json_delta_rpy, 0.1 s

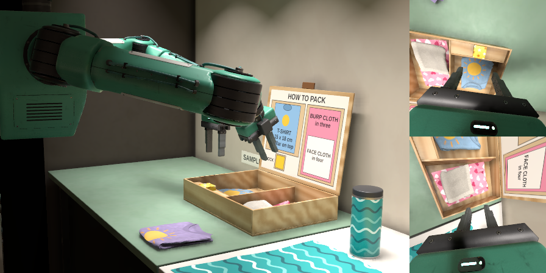R 655 -159 221, 48 13 -87, 86 10 50, 30. L 600 93 185, -1 0 -100, -10 100 0, 70. Base. Camera -74 -1432 493, 38 91 -15, 92 -39 0

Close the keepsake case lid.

{"right": {"position": {"x": 8.6, "y": 6.7, "z": 14.6}, "rotation": {"roll": -0.2, "pitch": -1.1, "yaw": -0.2}}, "left": {"position": {"x": -12.6, "y": 13.7, "z": 2.8}, "grip": 0.67}}
